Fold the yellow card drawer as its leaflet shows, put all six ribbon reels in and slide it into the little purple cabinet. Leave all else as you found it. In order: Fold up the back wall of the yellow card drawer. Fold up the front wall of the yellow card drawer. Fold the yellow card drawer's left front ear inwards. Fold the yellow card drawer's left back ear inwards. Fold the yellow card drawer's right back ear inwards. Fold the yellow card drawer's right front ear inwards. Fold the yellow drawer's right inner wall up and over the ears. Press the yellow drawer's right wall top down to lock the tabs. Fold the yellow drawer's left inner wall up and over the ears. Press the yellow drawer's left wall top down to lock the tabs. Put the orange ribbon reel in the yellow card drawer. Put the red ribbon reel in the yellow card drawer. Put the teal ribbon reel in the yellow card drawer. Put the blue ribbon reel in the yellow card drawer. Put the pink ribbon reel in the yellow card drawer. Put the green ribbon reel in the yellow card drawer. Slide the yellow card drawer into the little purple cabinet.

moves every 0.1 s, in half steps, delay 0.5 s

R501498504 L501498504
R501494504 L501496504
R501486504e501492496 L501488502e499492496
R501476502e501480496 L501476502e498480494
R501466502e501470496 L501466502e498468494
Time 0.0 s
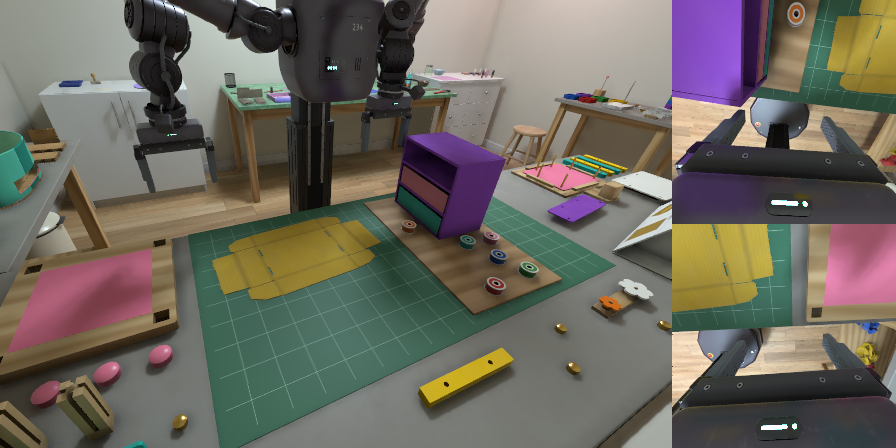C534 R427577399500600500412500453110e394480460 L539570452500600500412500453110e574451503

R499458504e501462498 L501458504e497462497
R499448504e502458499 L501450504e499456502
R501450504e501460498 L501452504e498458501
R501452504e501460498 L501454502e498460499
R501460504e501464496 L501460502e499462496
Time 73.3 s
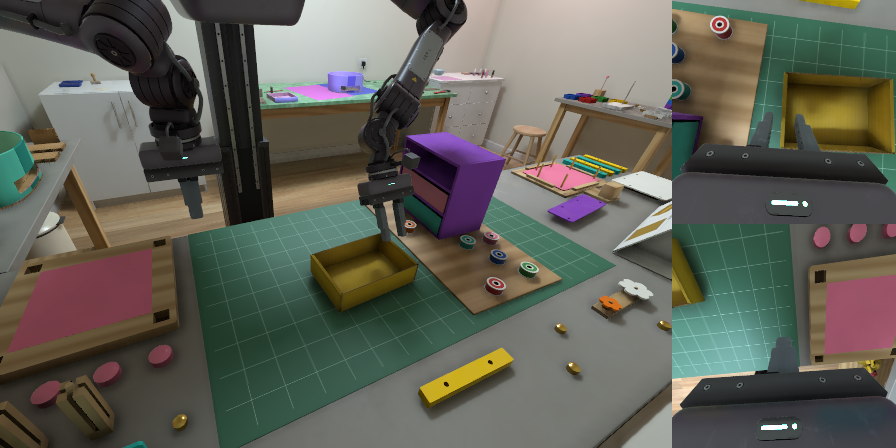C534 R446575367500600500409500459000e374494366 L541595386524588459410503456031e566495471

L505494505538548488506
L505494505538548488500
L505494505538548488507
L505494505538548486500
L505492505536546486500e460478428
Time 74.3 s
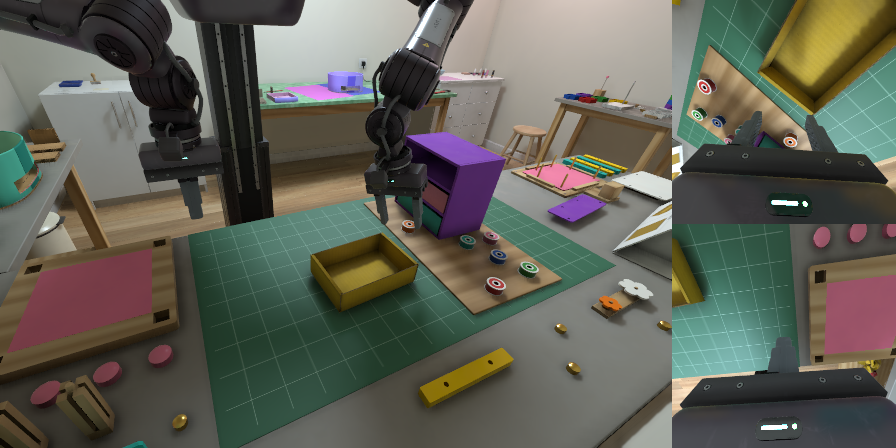C534 R446575366500600500409500459000e374494366 L544588387529596504418522553062e558489442

hold
L501500502
R501500504 L501500504
hold
R501498504
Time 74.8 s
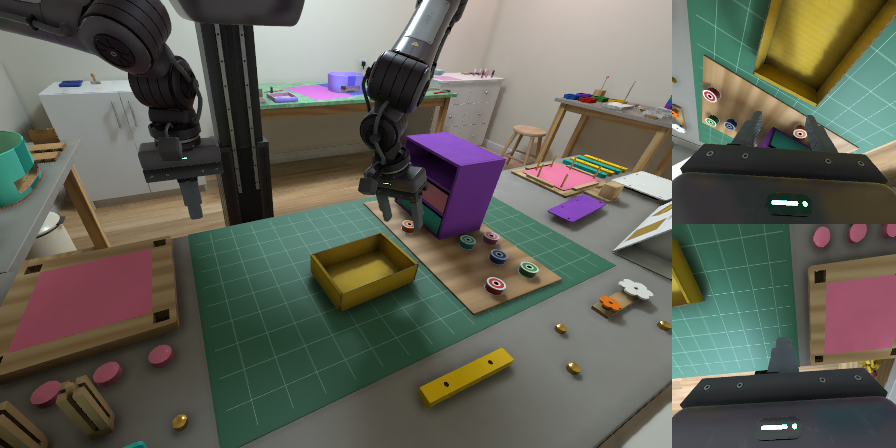C534 R446575366500600500409500459000e374494366 L545587387533594510427519565062e555486435

hold
hold
B500501496
B501502486
B501505471
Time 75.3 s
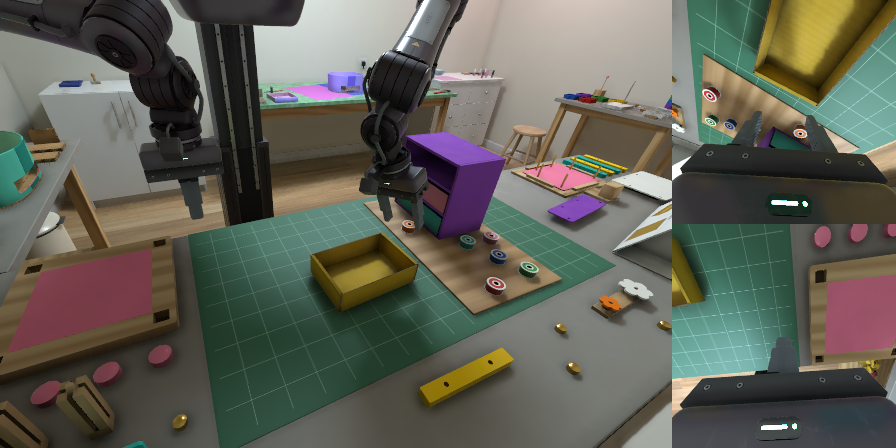C534 R446575367500600500409500459000e374494366 L545587388533594509426519565062e555486436

B502507456
B502509444
B503510436
B503511431
B503511429
B503511431
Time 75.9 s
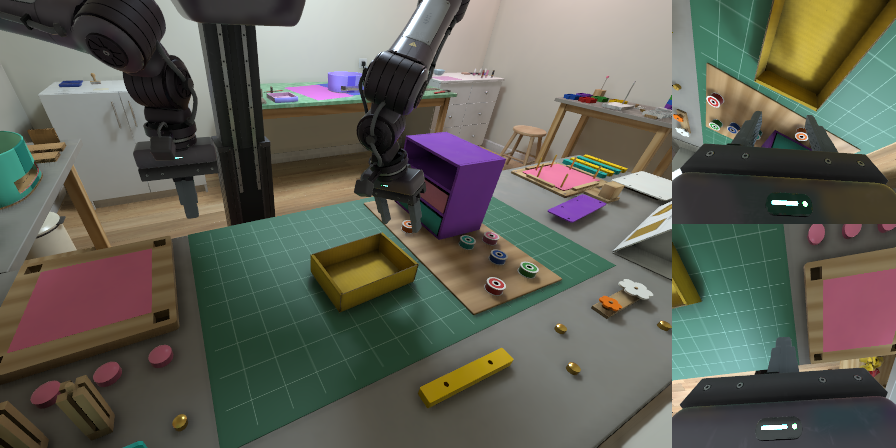C534 R443575367500600500407500463000e371494369 L542587384533594508429519568062e555486431

B503510437
B502509446
B501507458
B501504472
B501502487
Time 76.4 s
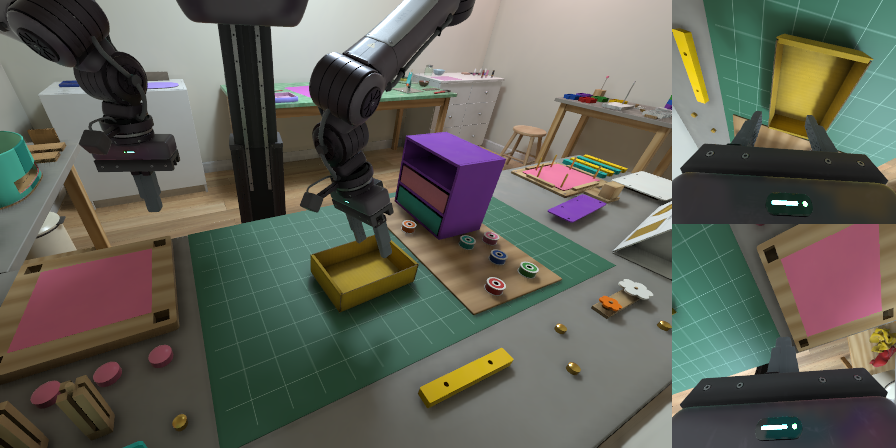C534 R424575371500600500401500487000e355494391 L524587363534594500448519583062e548486407

hold
hold
hold
hold
hold
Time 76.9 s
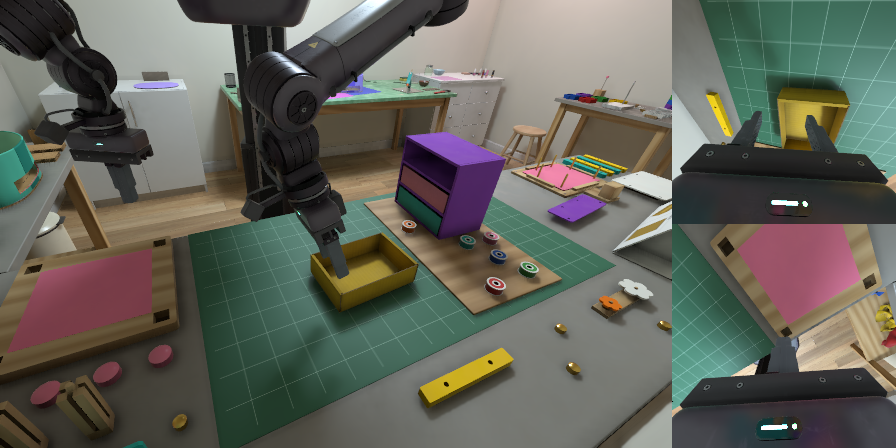C534 R410575378500600500400500505000e346494410 L508587352533594494464519591062e539486389

L522502527502504499500e517486502
L544508557503510497500e538482511
L562508577505514495500e554488523
L569508589506516492500e558496532
L575506594508516492500e557494534
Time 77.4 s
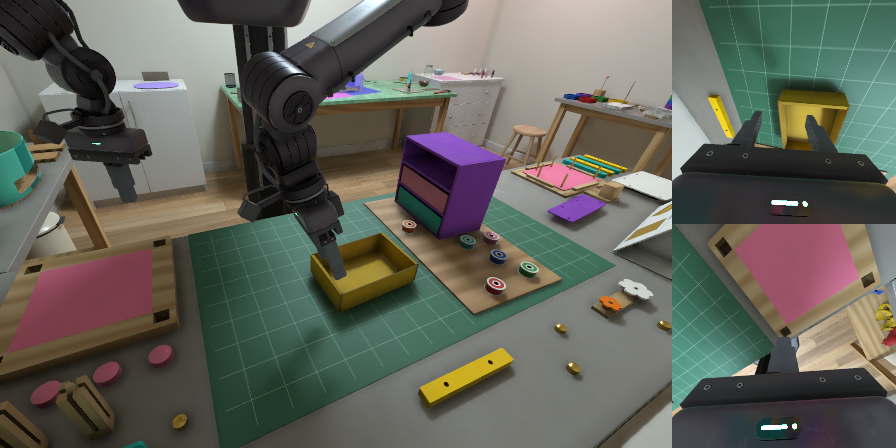C534 R410575378500600500400500506000e346494411 L508587351533594493465519592062e539486389

L575504596510516491500
L573504596511516489500
L571508595511516489500
L571514595511516489500
L571518595510516489500
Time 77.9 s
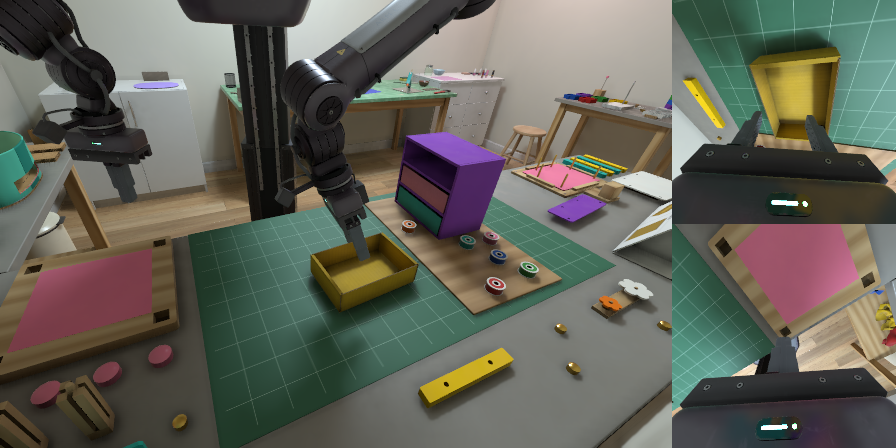C534 R410575378500600500400500506000e346494411 L522589368537593493476517596062e550483394

L569522593510516489500
L566526592510516489500e534510551
L556526578508514492500e532514558
L544522565506512492500e526512549
L527512538505508495500e514508529
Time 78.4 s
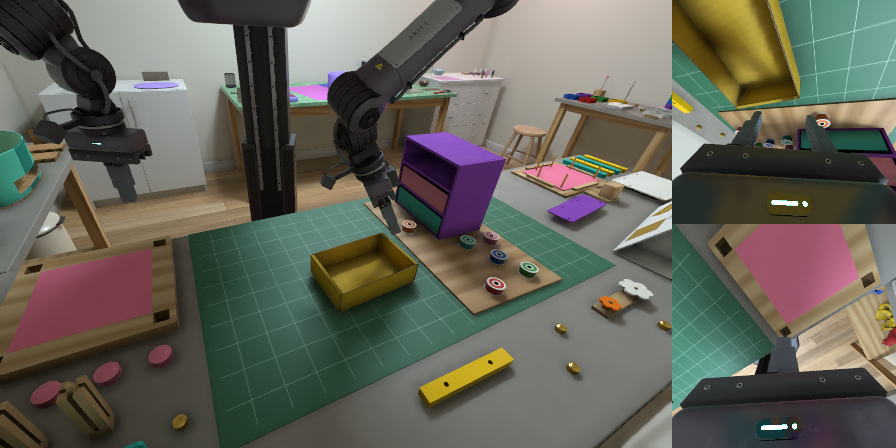C534 R410575378500600500400500506000e346494411 L542592394545589496493508599062e565481405

L511504518e506504515
Le502502506
hold
hold
hold
